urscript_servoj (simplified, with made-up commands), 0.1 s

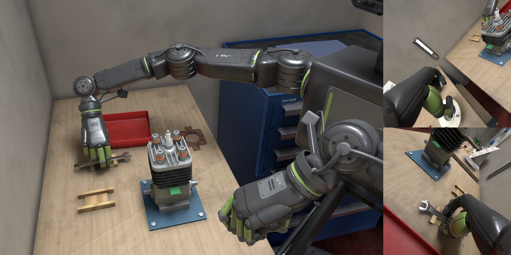R joints 84 63 -104 38 141 -82 -107, 473 -535 22, 3 -1 -100, 30 95 0, 21, tips 15 29 124, 24 65 125, 6 65 125, -10 41 66, -21 39 59. L joints 107 37 -86 114 83 -70 44, 445 38 234, 0 1 -100, -79 61 0, 18, tips 17 -23 106, 17 -70 108, 6 -44 74, -10 -40 66, -21 -39 60. Torso joints 351. Base. Camera 748 271 706, -49 -65 -57, -80 61 0
right: servoj([1.4671, 1.0987, -1.8210, 0.6706, 2.4629, -1.4307, -1.8610])
right: rq_move(200)
right: set_thumb([0.015, 0.029, 0.124])
right: set_index([0.024, 0.065, 0.125])
right: set_middle([0.006, 0.065, 0.125])
right: set_ring([-0.010, 0.041, 0.066])
right: set_little([-0.021, 0.039, 0.059])
left: servoj([1.8679, 0.6498, -1.5050, 1.9937, 1.4499, -1.2134, 0.7663])
left: rq_move(206)
left: set_thumb([0.017, -0.023, 0.106])
left: set_index([0.017, -0.070, 0.108])
left: set_middle([0.006, -0.044, 0.074])
left: set_ring([-0.010, -0.040, 0.066])
left: set_little([-0.021, -0.039, 0.060])
set_torso([0.351])
set_base([0.000, 0.000, 0.0000])

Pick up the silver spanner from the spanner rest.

right: servoj([1.4644, 1.0940, -1.8201, 0.6639, 2.4643, -1.4318, -1.8629])
right: rq_move(202)
right: set_thumb([0.015, 0.031, 0.124])
right: set_index([0.024, 0.063, 0.125])
right: set_middle([0.006, 0.063, 0.125])
right: set_ring([-0.010, 0.040, 0.066])
left: set_middle([0.007, -0.044, 0.074])
set_base([0.000, 0.000, 0.0006])
